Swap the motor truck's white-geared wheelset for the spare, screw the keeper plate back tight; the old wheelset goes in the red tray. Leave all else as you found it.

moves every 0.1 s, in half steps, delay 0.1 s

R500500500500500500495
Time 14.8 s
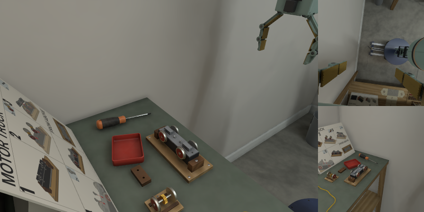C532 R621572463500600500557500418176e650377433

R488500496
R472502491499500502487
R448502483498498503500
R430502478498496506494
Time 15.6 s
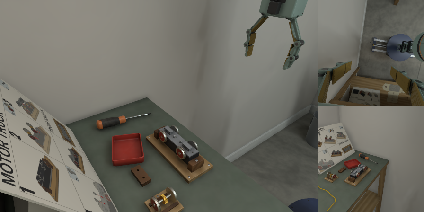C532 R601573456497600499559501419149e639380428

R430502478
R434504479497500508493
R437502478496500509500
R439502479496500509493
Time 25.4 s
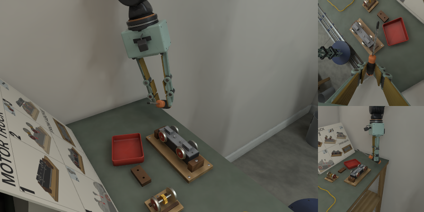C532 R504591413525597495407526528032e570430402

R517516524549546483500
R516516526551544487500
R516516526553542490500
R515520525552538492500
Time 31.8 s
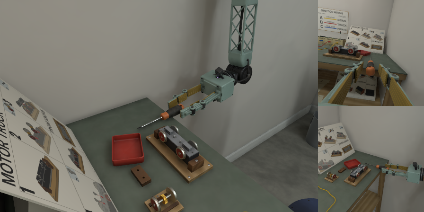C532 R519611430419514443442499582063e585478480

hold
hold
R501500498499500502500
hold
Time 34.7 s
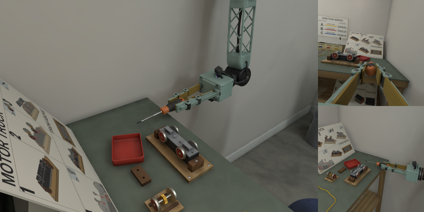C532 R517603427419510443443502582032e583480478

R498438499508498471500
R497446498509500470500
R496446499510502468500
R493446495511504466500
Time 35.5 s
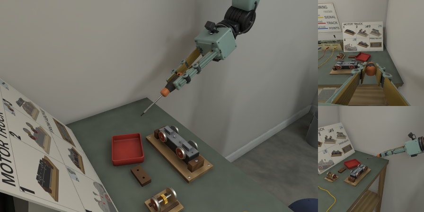C532 R514577425433555451451517586032e599417448

R480446486515508464500
R480452486516508467500
R479458485513508470500
R479464485511508474500
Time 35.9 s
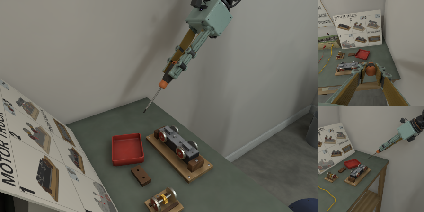C532 R511568423445573460460519590032e605403432

R480470486512508476500
R480474486512508479500
R480474486511508481500
R480476486509506480500
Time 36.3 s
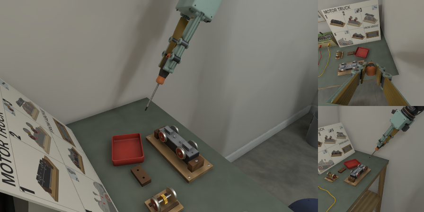C532 R506561420458586470469517593032e608395417

R480478486509506480500
R479480485511508481500
R478480482512510479500
R478480482512510479500
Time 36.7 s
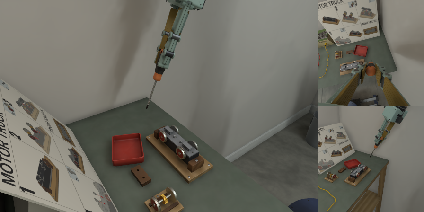C532 R503557417469592477475515596032e606394410

R475484483513508478500
R470484479515510474500
R466484476519512472500
R467486477519512472500
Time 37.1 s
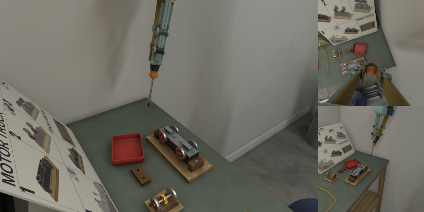C532 R496552412488599491486508599032e598398399

R474490482518510478500
R483494486512508486500
hold
hold
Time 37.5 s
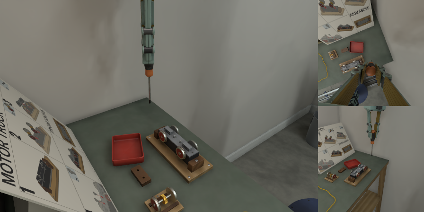C532 R492550409500600500492500600032e591403394

hold
R500500500498500499500
hold
hold
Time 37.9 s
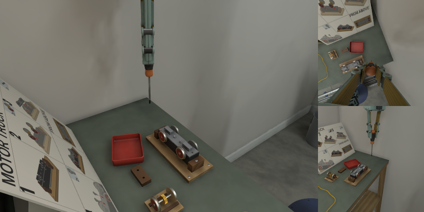C532 R492550409500600500492500600032e591403394

hold
hold
R510500482500498500500
R522500464500494500500
R537500440502492501500
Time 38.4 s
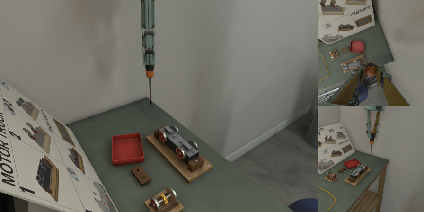C532 R493551407500600500491500600032e591403393

R548498424501490503500
R556498410499488502500
R558500406498488499500
R552506414498488496500
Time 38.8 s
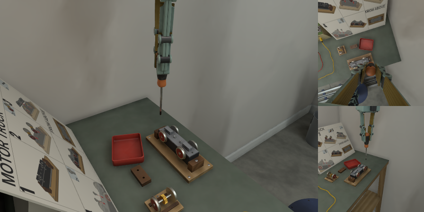C532 R503551390497600501483499599032e598396384

R544510430497490498500
R527518458497494498500
R514524480
R502520497
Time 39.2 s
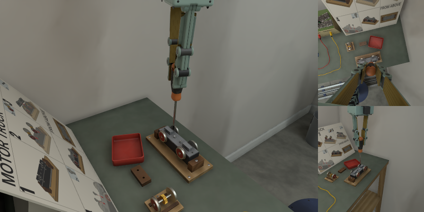C532 R511554378497600501477499597032e603392377

hold
hold
hold
hold
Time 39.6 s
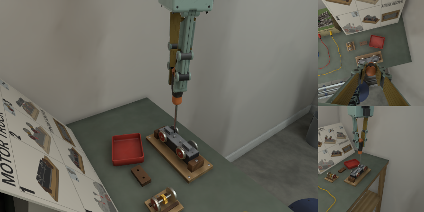C532 R512556378498600500477500597032e601393377

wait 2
R502506497
R503510495
R502512497500498500500
R501510498
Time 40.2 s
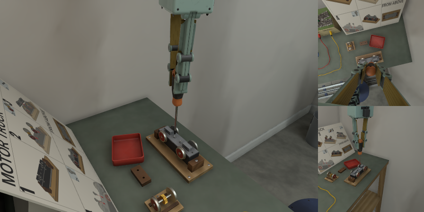C532 R512557377498600500477500597032e601393376

R500510500
R500508500498496499500
R502504501499468502500
R503504499497436501500
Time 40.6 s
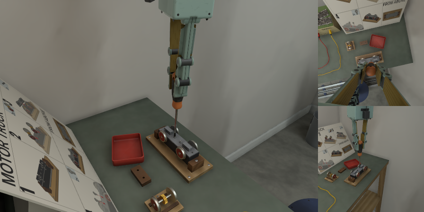C532 R512559377498600500475500597032e600394377

R501502498498420499500
R498502499499418497500
R498502499498418499500
R503502499497420501500
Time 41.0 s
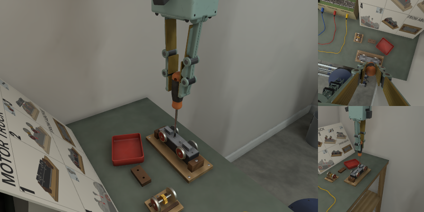C532 R512559377499600499429500570032e599394377

R501502498497420501500
R500502500498420499500
R500502500498418499500
R500502500498418499500
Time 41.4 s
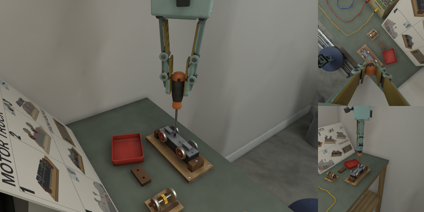C532 R512559377500600498401500510032e599395377

R501502498498424499500
R499502497498454499500
hold
R500502500497498501500
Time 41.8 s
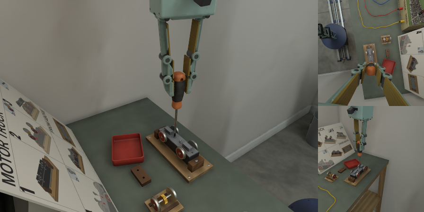C532 R512559377501600499406501467032e599395377

hold
hold
R500502500500466500500
R501504498500432500500
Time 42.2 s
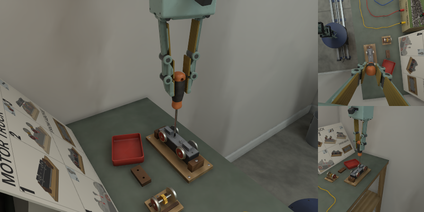C532 R512559377501600498406500466032e599395377

R501506498500416500500
R500506500499416502500
R500506500497416501500
R498506499497416501500
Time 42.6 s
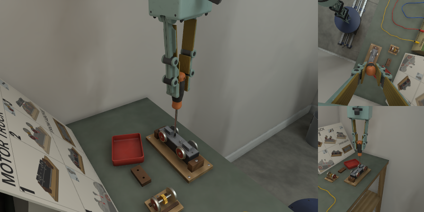C532 R512559377502600499439501421032e598395377

R498506499499416502500
R499506497499416502500
R499506497497416501500
R498506499497416501500
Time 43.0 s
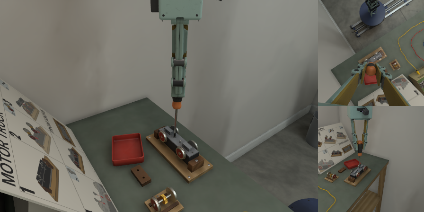C532 R512559377502600501498501400032e598396376

R498506499497416501500
R499506497496416502500
R499506497497414501500
R501506498496416499500
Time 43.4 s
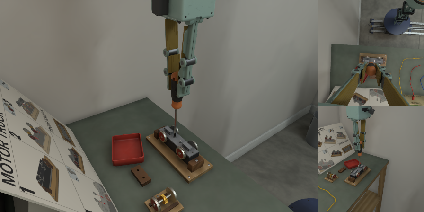C532 R512559377501600503557501418032e598395375

R501506498496418499500
R502506497497420498500
R501506496498420499500
R499506497498418496500
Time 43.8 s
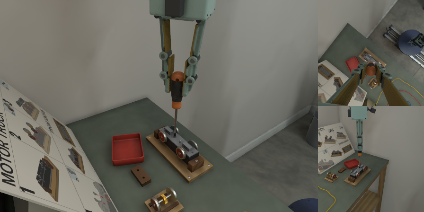C532 R512559377499600503596502473032e599394375

R501506498497418498500
R503506499497418498500
R503506499498418499500
R501506498499420497500
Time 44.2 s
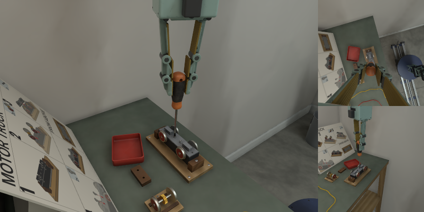C532 R512559377498600502596501527032e600394376

R501506498499420497500
R501504498499418497500
R500506500498420499500
R500506500498422499500
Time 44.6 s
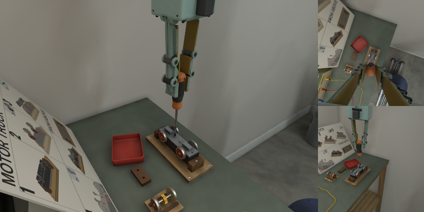C532 R512559377498600501564501577032e600394376

R500506500498436499500
R501506498500468500500
R501506498500492500500
hold
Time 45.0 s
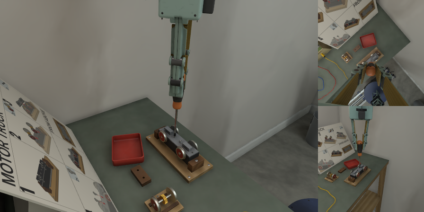C532 R512559377498600500525500597032e600394376

hold
R500500500
R498496499498506499500
R498496499498534499500
